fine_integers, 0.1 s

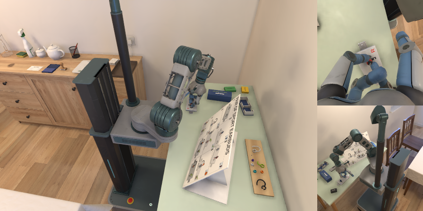R 300 250 46, -22 -10 -97, -42 91 0, 11, tips 0 -16 157, 93 0 158, 0 14 158, 24 0 99. Base. Camera 319 -704 864, -18 73 -66, 98 20 -5
30046,24951,4619,6277,-28334,735,1123,0,-1584,15733,9321,0,15758,0,1439,15790,2357,0,9857,0,0,0

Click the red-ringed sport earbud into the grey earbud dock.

30048,24959,4109,6337,-28323,740,0,0,-1215,15567,9309,0,15763,0,736,15442,2347,0,9938,7,0,1
